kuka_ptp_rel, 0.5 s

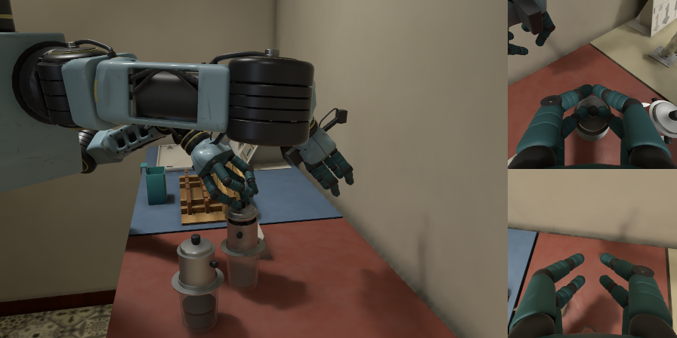R joints 95 79 -102 120 -127 73 -13, 510 -392 211, 50 -28 -82, -49 -87 0, 21, tips 18 -19 131, 19 18 131, -19 18 131, -19 -19 131. L joints 39 -10 -67 94 -144 64 -90, 347 -285 201, 14 -77 -63, -98 -18 0, 0, tips 19 7 130, 19 -7 130, -19 -13 131, -19 15 131. Torso joints 792. Base. Camera -188 -780 498, 71 63 -32, 66 -75 0

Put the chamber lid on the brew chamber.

R: PTP_REL {A1 -0.03, A2 -0.01, A3 -0.02, A4 -0.08, A5 0.00, A6 -0.07, A7 -0.03}
R: GRIP(20.6)
L: PTP_REL {A1 0.68, A2 0.36, A3 -0.53, A4 -0.27, A5 0.54, A6 -0.67, A7 0.41}
